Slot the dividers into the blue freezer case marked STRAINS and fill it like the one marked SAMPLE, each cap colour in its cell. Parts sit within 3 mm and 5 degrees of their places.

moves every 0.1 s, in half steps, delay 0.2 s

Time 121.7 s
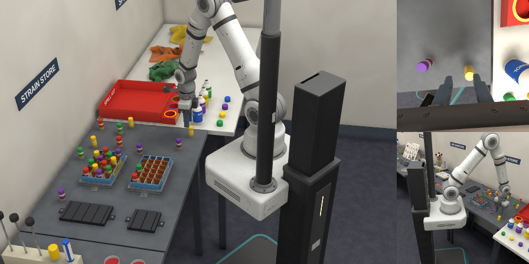C535 R481776669500600499523501597037e509635640

R504504504501500499500
R500500500
hold
hold
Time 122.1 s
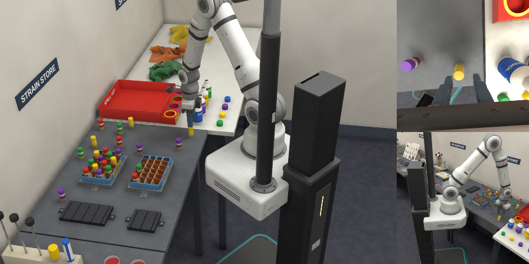C535 R484779673500600500523500597037e510637644

R497504497
R495512494
R493524493
R493530493
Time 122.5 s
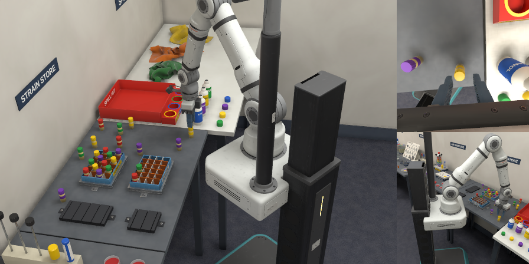C535 R484780673500600500523500597037e509637644

R496526496
R499518499
R500508500
hold
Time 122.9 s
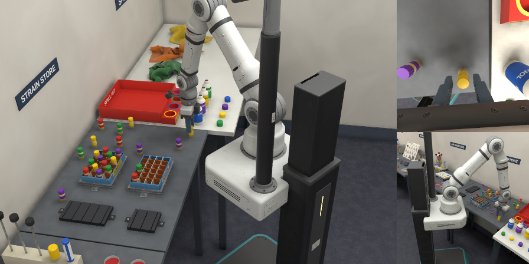C535 R483785672500600500523500597037e505641646

hold
R501500499500500500479
hold
hold
R500498500
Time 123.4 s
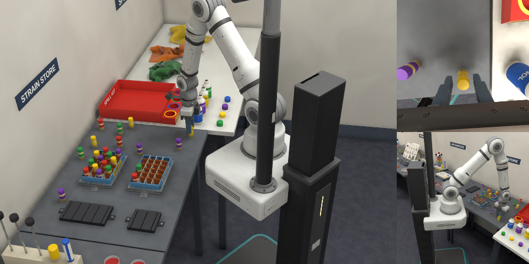C535 R483786672500600500523500597035e505641647

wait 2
R500500500500500500492
R500498500
R500492500
R497484497
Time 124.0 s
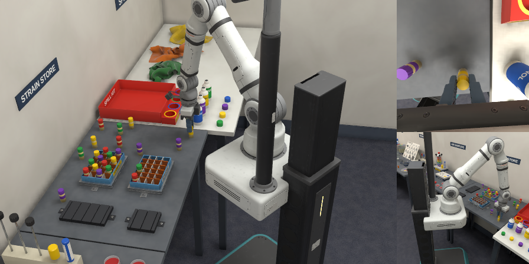C535 R483786672500600500523500597021e505641647

R495474491
R481454477
R465434459
R447422437
